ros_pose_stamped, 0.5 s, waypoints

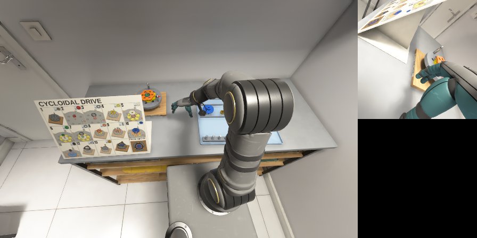R 419 91 118, -1 3 -100, 42 91 2, 80, tips 12 -7 104, 20 86 105, 5 86 105. Base. Head -6 57. Camera 10 152 691, 55 -6 -83, -10 -99 0
pose: {position: {x: 0.4192, y: 0.0911, z: 0.1179}, orientation: {x: -0.213, y: -0.977, z: -0.012, w: 0.007}}
gripper: {position: 0.0804}
thumb: {thumb_x: 0.0122, thumb_y: -0.0072, thumb_z: 0.1042}
index: {index_x: 0.0201, index_y: 0.0857, index_z: 0.1050}
middle: {middle_x: 0.0054, middle_y: 0.0858, middle_z: 0.1049}
base: {forward: 0.0000, left: 0.0000, turn_left: 0.000}
head: {pan: -0.103, tilt: 0.987}

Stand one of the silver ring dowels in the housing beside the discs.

pose: {position: {x: 0.3118, y: -0.0238, z: 0.0792}, orientation: {x: -0.162, y: -0.987, z: -0.002, w: 0.002}}
gripper: {position: 0.0802}
thumb: {thumb_x: 0.0122, thumb_y: -0.0072, thumb_z: 0.1044}
index: {index_x: 0.0200, index_y: 0.0851, index_z: 0.1050}
middle: {middle_x: 0.0054, middle_y: 0.0857, middle_z: 0.1049}
base: {forward: 0.0001, left: -0.0001, turn_left: 0.000}
